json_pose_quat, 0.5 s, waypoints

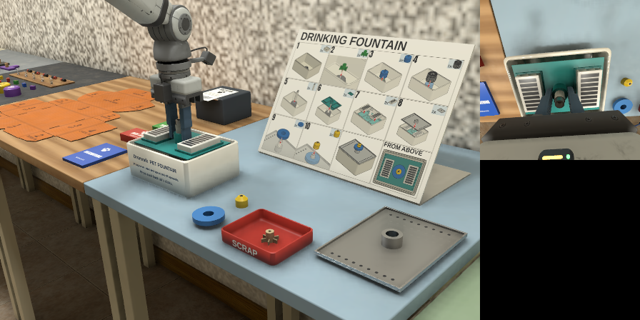R 634 252 97, -1 0 -100, 19 -98 0, 29. Camera 150 -690 444, 52 77 -37, 82 -57 -6
{"arm": {"position": [0.634, 0.252, 0.097], "rotation": [0.001, 0.995, 0.097, -0.005], "gripper": 0.029}}

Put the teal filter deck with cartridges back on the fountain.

{"arm": {"position": [0.633, 0.251, 0.085], "rotation": [-0.003, 0.995, 0.097, -0.003], "gripper": 0.000}}
